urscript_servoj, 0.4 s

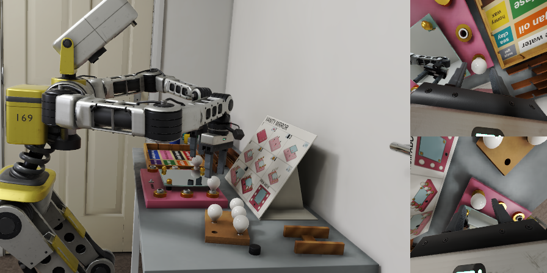R joints 90 36 -84 90 -90 96 100, 488 -165 106, 0 0 -100, -73 -69 0, 58. L joints 103 26 -102 88 -79 84 -160, 482 100 103, 0 0 -100, 64 77 0, 52. Torso joints 309. Base. Camera 205 -1303 430, 21 96 -18, 98 -19 8
servoj([1.5687, 0.6351, -1.4656, 1.5671, -1.5742, 1.6755, 1.7466]) # right
rq_move(121) # right
servoj([1.7897, 0.4603, -1.7870, 1.5330, -1.3705, 1.4633, -2.7914]) # left
rq_move(135) # left
set_torso([0.309])
set_base([0.000, 0.000, 0.0000])

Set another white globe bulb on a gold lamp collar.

servoj([1.6524, 0.7515, -1.4063, 1.5920, -1.5075, 1.7883, 1.4457]) # right
servoj([1.9099, 0.5236, -1.7268, 1.7137, -1.2803, 1.5482, -2.4897]) # left
